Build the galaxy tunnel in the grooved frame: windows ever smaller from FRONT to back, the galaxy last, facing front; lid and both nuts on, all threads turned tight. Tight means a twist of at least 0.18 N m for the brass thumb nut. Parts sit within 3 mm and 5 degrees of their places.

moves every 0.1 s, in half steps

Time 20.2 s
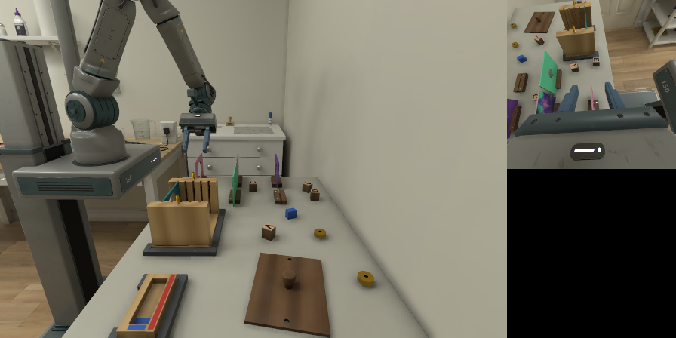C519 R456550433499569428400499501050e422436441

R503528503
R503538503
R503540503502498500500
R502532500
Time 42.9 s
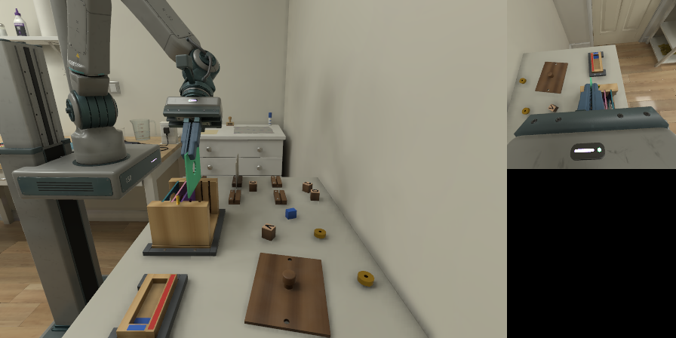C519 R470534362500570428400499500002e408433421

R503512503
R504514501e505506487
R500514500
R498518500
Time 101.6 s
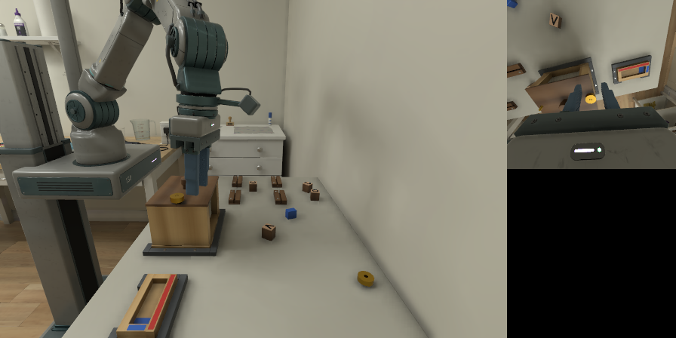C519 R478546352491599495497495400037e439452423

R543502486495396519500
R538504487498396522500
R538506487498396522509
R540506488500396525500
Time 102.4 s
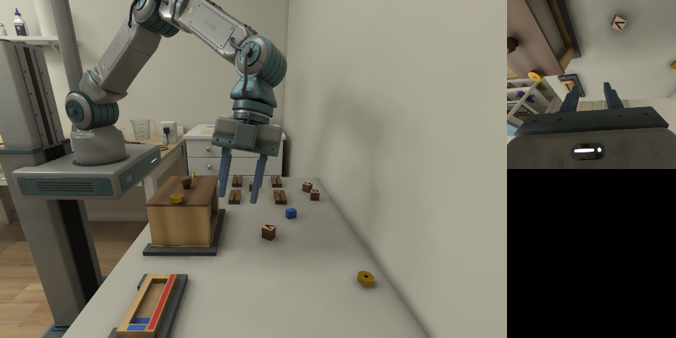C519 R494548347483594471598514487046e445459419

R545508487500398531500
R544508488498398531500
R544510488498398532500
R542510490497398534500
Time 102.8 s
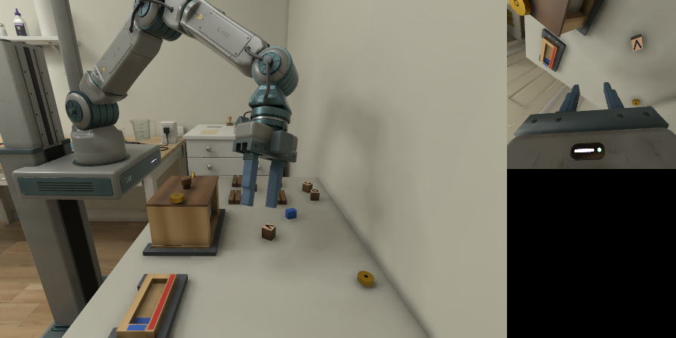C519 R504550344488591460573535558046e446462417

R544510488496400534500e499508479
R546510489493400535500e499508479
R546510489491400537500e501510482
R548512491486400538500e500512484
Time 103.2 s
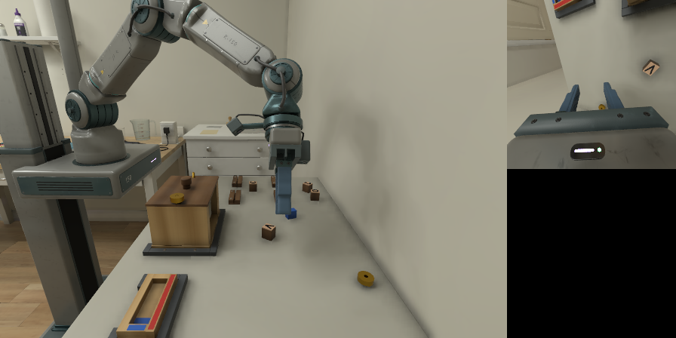C519 R515553341500587450493550587046e447464412

R546512489484402537500e500512484
R546514491482404539500
R548514491480404538500
R550514492476404539500
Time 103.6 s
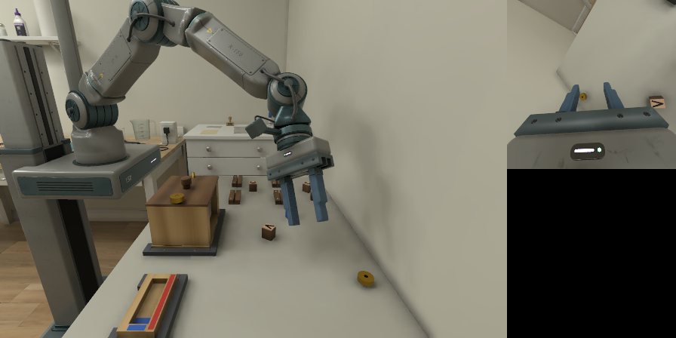C519 R524556339512582445432548556046e447468408

R548514489472404538500
R550518492467406539500
R552520490465408539500
R560530490464414536500
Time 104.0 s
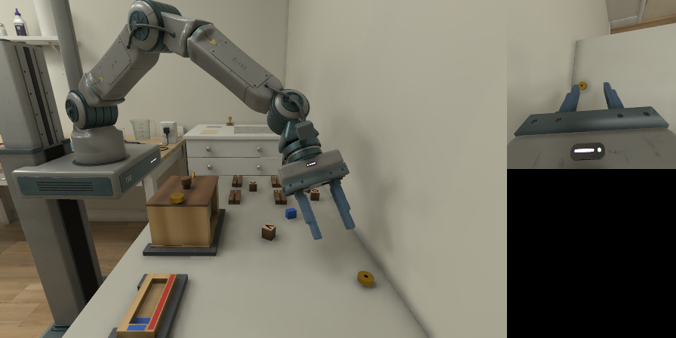C519 R536560337532576443405522477046e448472404

R563538487465426532500
R550540492476452521500
R528534495488478507500
R511518499496492501500
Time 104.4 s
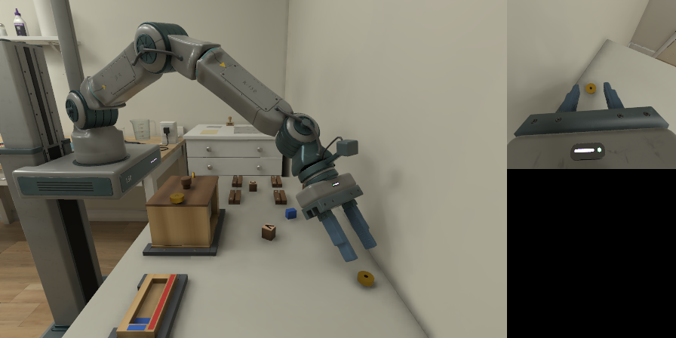C519 R547568335541571444420499441046e452483401

hold
R498500500
hold
hold
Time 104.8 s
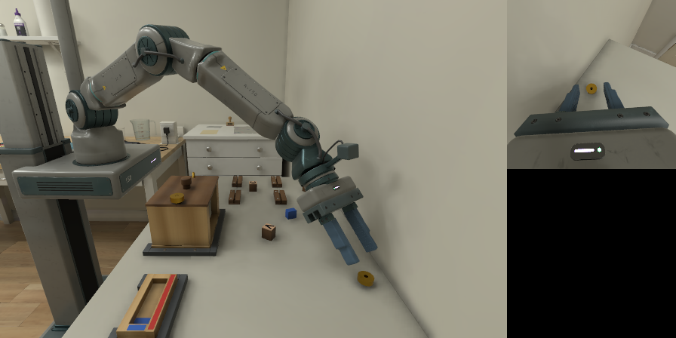C519 R547569335542571444420499440046e452484401

hold
hold
R508510492500500500493
R514520485
R513536483
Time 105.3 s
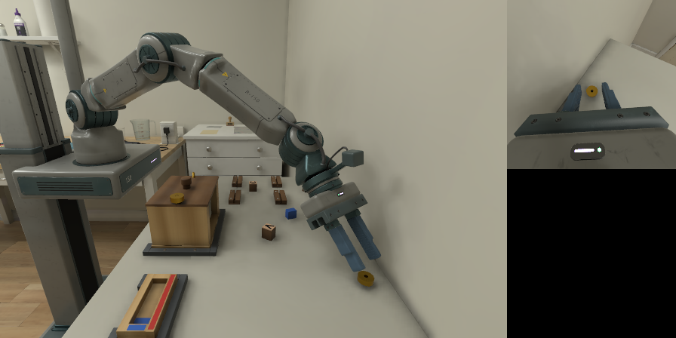C519 R549572333542571444420499440039e453487399

R509542490
R505536497
R502522499
R500508498
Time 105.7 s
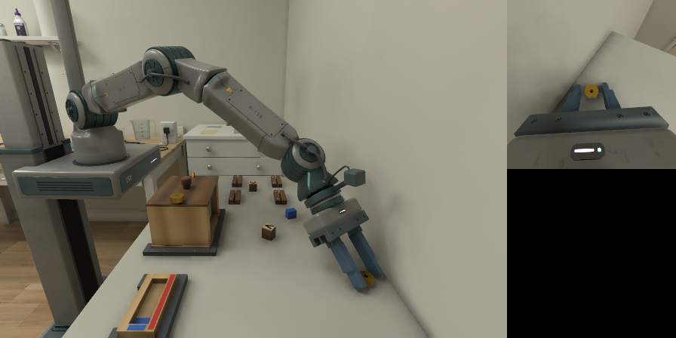C519 R550579332542571444420499440039e455494399

R500502500
hold
hold
R500500500500500500461
hold
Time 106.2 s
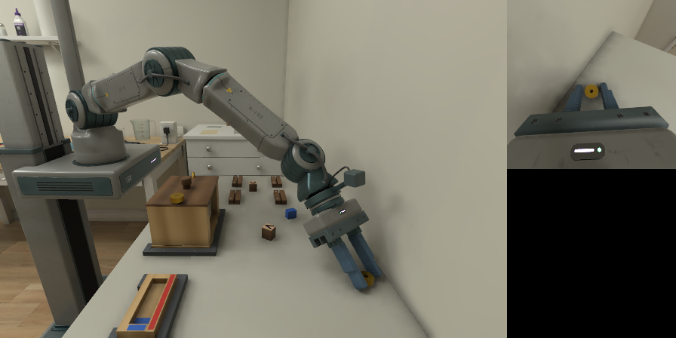C519 R550579332542571444420499440025e455494399

hold
hold
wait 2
R500484500
R498468501
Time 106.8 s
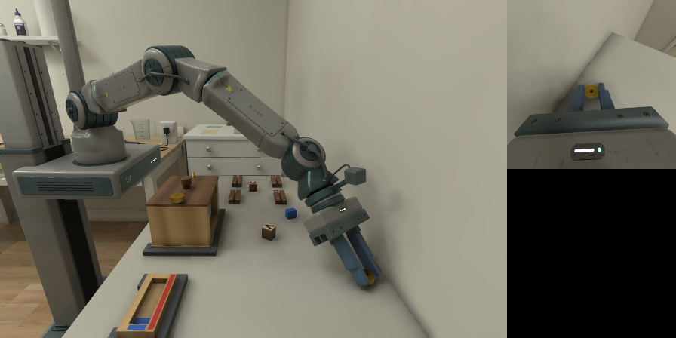C519 R550577332542571444420499440025e455493399

R492450506
R482442514500502500500
R461442531500506500500
R438446548500508500500
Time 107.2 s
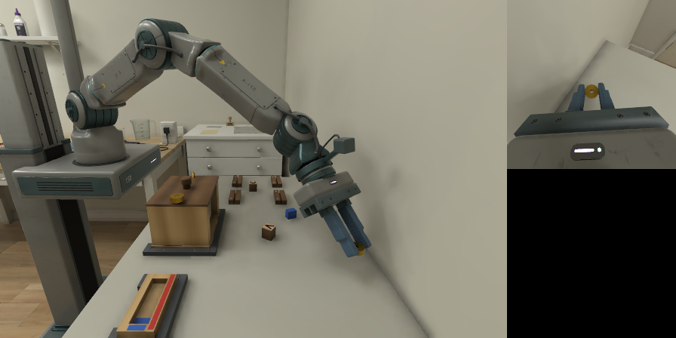C519 R544565337541571443419500442025e452481402

R424452557500514500500e473404557
R419458558500518502500e472414561
R419464560501522502500
R418466562502522500500
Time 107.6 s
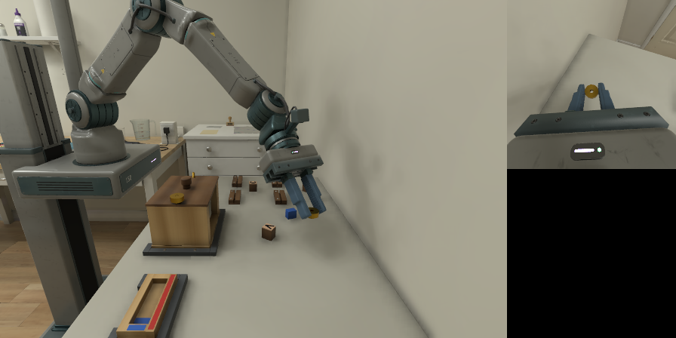C519 R527556350533571438412500453025e445461416

R416470561500522500500
R414472561500522502500
R416474563500522502500
R416474563500522502500
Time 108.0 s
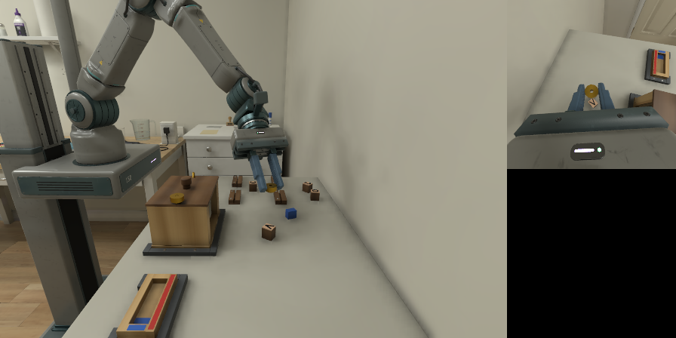C519 R508550363523571433405499467025e437448428

R416476563500522502500
R414478563500524500500
R414480563500524500500
R414482563500522502500
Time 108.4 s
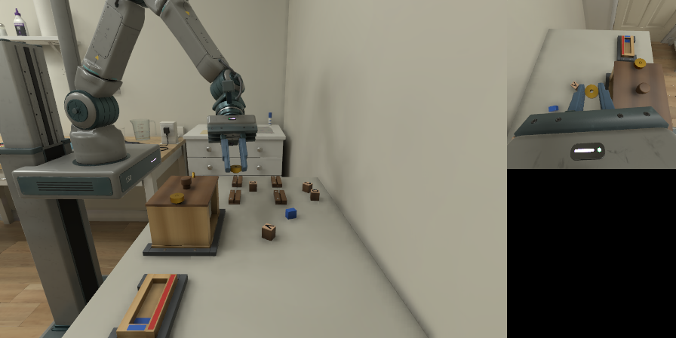C519 R490545377511571430401499484025e427439437

R413484565501520502500
R413488565502520500500
R416496563500516500500
R425504559500512502500
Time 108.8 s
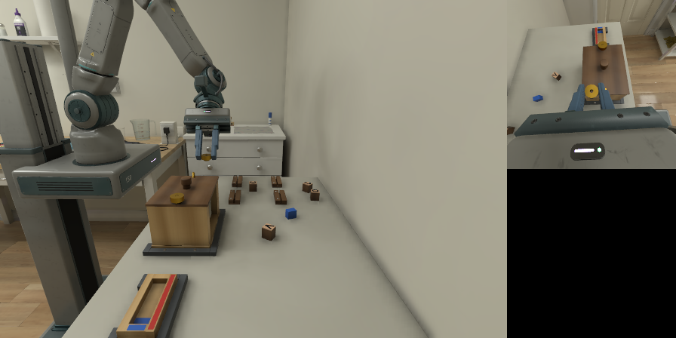C519 R471543391503571429400499496025e416433443

R448514543
R471520524
R489516510
hold
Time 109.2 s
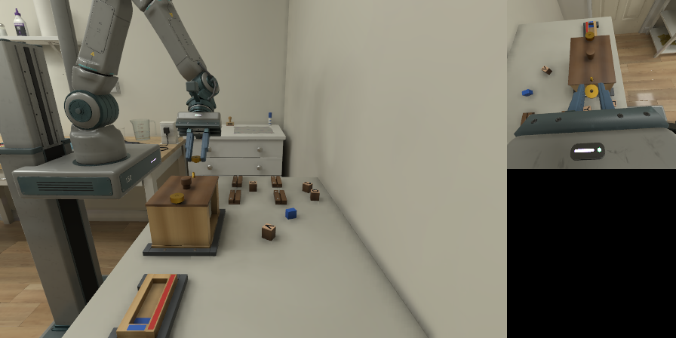C519 R466546395501571429400498498025e414432445

hold
hold
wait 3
R500500485
R501500471
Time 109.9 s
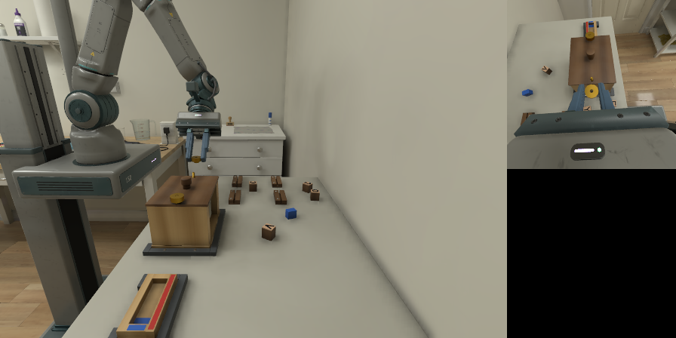C519 R466546394501571429400498498025e414432445

R500504459
R501508457
R502512469
R500514485
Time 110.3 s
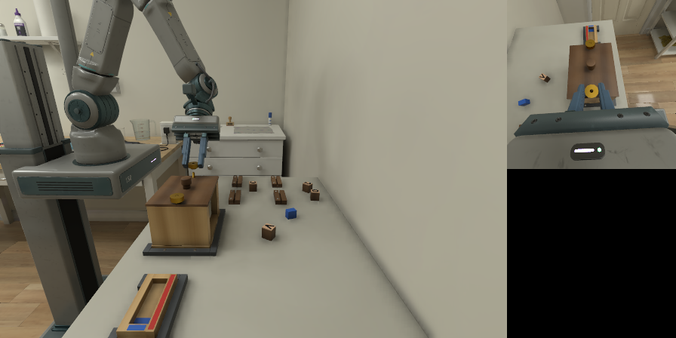C519 R466547386500571430400498498025e417433442

R499514496
R500514500
R500514500
R500512500
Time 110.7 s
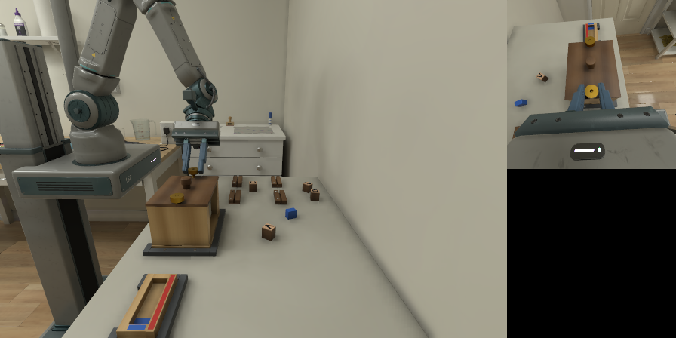C519 R466550386501571429400498498025e420434442

R500508500
hold
R500502500500500500500
hold
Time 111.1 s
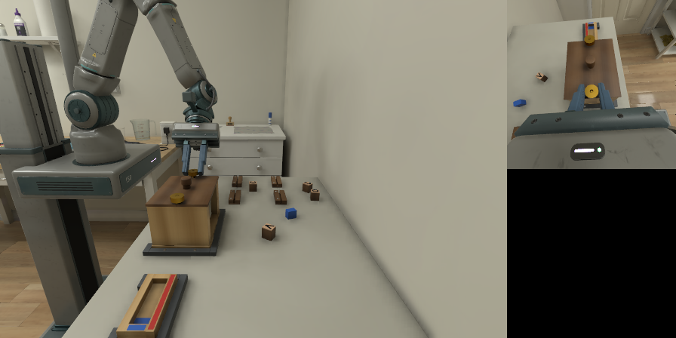C519 R466551386501571429400499498025e420435442

hold
R500502500500500500513
hold
hold
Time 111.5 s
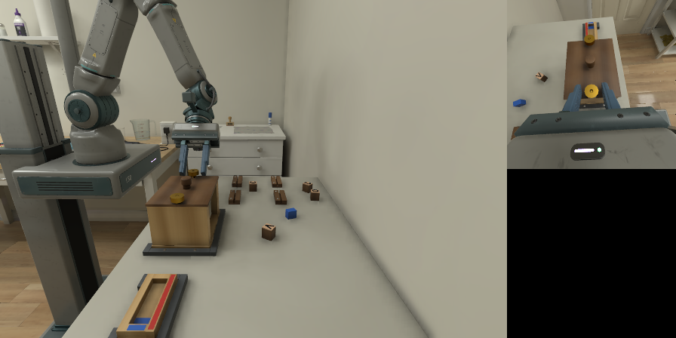C519 R466551386501571429400499498038e420435442

hold
R500500500502500500500
R502500500508498500500
R502498500516494500500
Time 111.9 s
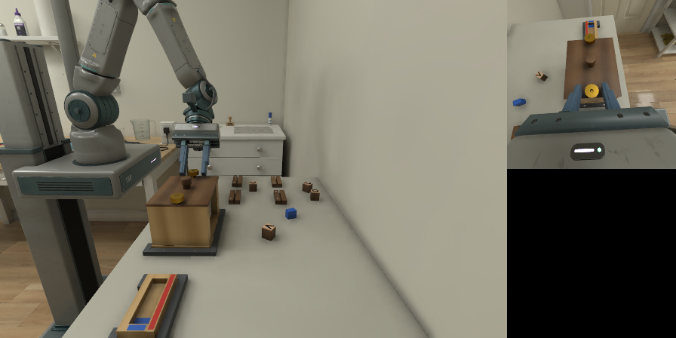C519 R466551386501572430400499498038e419434441

R500498502530484503500
R499500504540472506500
R501500502540466506500
R501500502537462507500
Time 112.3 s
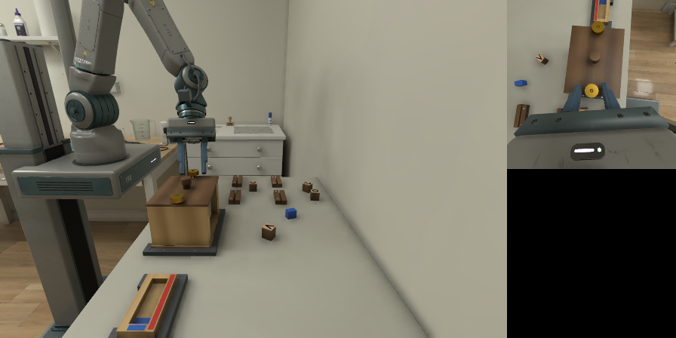C519 R466551386509588453402498479038e410431435

R501502502534458511500
R501502502530454512500
R501504504530452514500
R499504504529448518500
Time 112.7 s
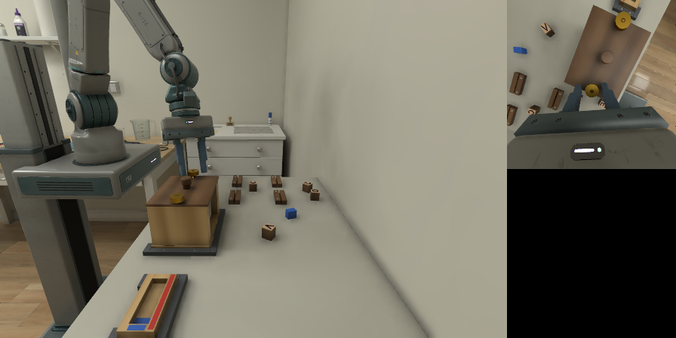C519 R467552387512597479414499449038e404431425

R497504503526448519500
R498504501522448520500
R500504502516456517500e504520453
R500504502512470511500
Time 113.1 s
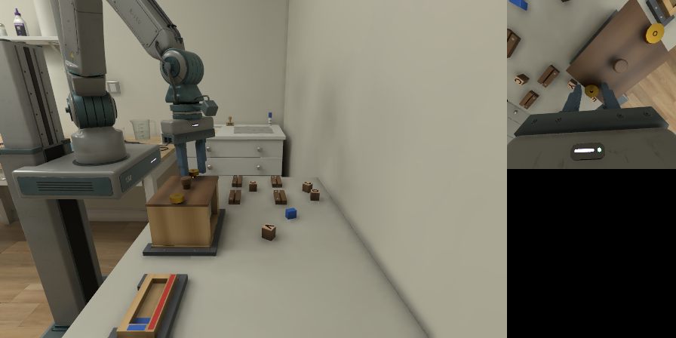C519 R466552387504600497436500423038e404434414

R498502500506484508500
hold
R500500502500498500462
hold
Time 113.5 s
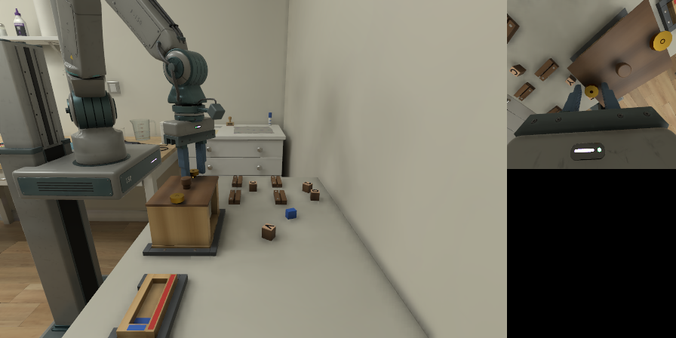C519 R466553387500600501445501417033e405435412

hold
hold
hold
hold
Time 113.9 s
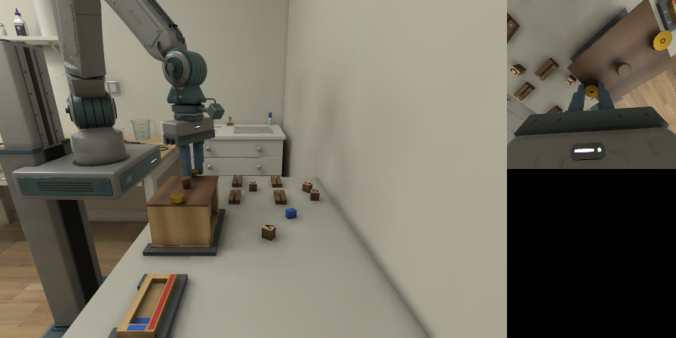C519 R466553388500600501445501417025e405435412

R500500500500546500500
R502500500500594502500
R502500500500612502500
R502502500500612500500
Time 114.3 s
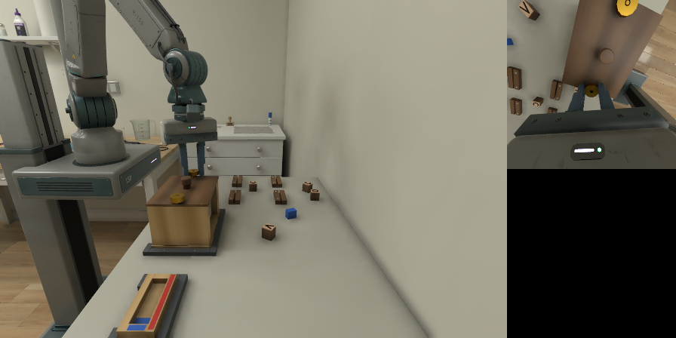C519 R466553388500600501405500468025e407435415

R502502500500612500500
R502502500500612502500
R502502500500612502500
R502502500500612502500
